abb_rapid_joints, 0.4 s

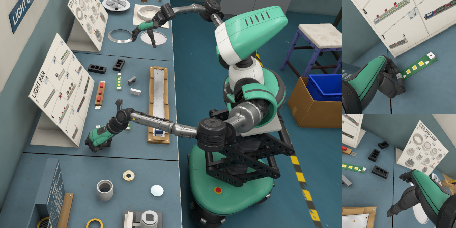R joints 140 70 -100 116 -107 88 -114, 564 -297 921, -1 0 -100, 92 -38 -1, 96, tips 15 -12 123, 21 106 124, 4 106 125, -13 107 122, -28 104 102. L joints 130 48 -120 82 77 -51 51, 717 299 781, 0 0 -100, -98 -17 0, 8, tips 18 -30 106, 18 -64 108, 6 -43 74, -10 -40 66, -22 -39 60. Torso joints 90. Base. Camera 569 1169 1852, -10 -71 -69, -99 2 12
T_ROB_R: MoveAbsJ [139.7,69.6,-99.5,115.7,-107.1,87.8,-113.5], vmax, fine, tool0;
T_ROB_R: g_MoveTo 96.0;
T_ROB_R: Set_thumb [14.9,-12.0,123.1];
T_ROB_R: Set_index [21.1,105.7,124.2];
T_ROB_R: Set_middle [3.9,106.3,125.3];
T_ROB_R: Set_ring [-12.5,106.7,121.6];
T_ROB_R: Set_little [-28.1,104.4,102.2];
T_ROB_L: MoveAbsJ [130.2,48.3,-120.1,81.7,76.7,-50.6,51.4], vmax, fine, tool0;
T_ROB_L: g_MoveTo 8.3;
T_ROB_L: Set_thumb [17.5,-30.2,106.3];
T_ROB_L: Set_index [17.8,-63.6,107.8];
T_ROB_L: Set_middle [6.2,-43.5,73.9];
T_ROB_L: Set_ring [-10.1,-40.2,66.2];
T_ROB_L: Set_little [-21.5,-38.9,59.8];
Set_torso [90.4];
Set_base [0.0,0.0,0.0];

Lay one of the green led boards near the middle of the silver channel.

T_ROB_R: MoveAbsJ [139.7,69.5,-99.6,115.6,-107.2,87.8,-113.5], vmax, fine, tool0;
T_ROB_L: MoveAbsJ [130.4,47.7,-121.9,81.4,77.0,-49.1,52.0], vmax, fine, tool0;
T_ROB_L: g_MoveTo 7.8;
T_ROB_L: Set_thumb [17.0,-28.5,106.4];
T_ROB_L: Set_index [17.8,-58.8,107.8];
T_ROB_L: Set_middle [6.3,-43.8,73.8];
T_ROB_L: Set_ring [-10.3,-40.2,65.4];
T_ROB_L: Set_little [-21.5,-38.8,59.5];
Set_base [0.0,-0.1,0.0];
